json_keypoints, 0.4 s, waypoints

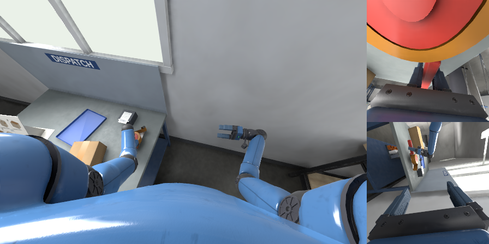R 482 -181 286, 9 99 -14, 1 14 99, 94. L 351 419 45, -46 -3 -89, 5 -100 0, 26. Base. Camera 100 9 967, 53 6 -85, 11 -99 0
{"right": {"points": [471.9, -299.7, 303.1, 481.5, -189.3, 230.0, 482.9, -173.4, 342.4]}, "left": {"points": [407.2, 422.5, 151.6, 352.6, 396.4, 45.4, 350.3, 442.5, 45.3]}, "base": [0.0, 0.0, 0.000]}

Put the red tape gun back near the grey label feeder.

{"right": {"points": [471.6, -300.7, 303.1, 481.3, -190.3, 230.1, 482.6, -174.5, 342.5]}, "left": {"points": [405.7, 421.1, 127.7, 354.0, 377.6, 20.3, 350.6, 459.8, 20.2]}, "base": [-0.1, 0.0, 0.000]}
